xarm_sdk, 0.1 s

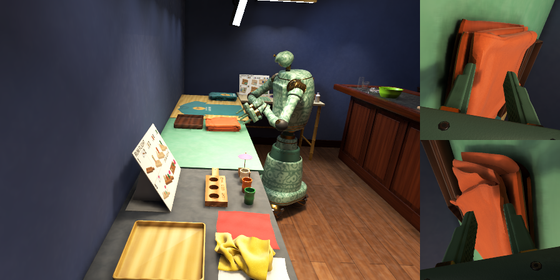R 438 -105 83, 85 1 -53, -53 0 -85, 32. L 438 101 84, 84 0 -54, 54 1 84, 34. Base. Camera 897 2289 691, -8 -94 -33, -100 7 4
right.set_servo_cartesian([437.8, -104.9, 82.7, -122.3, 0.2, -89.8])
right.set_gripper_position(251)
left.set_servo_cartesian([438.4, 100.7, 83.7, 122.6, 0.3, 90.3])
left.set_gripper_position(265)
base.move(0.0, 0.0, 0.0)

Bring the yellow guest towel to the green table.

right.set_servo_cartesian([425.5, -105.3, 92.4, -122.8, 0.1, -89.8])
right.set_gripper_position(352)
left.set_servo_cartesian([426.7, 101.6, 94.3, 123.1, 0.4, 90.4])
left.set_gripper_position(358)
base.move(-0.1, -0.2, 0.0)
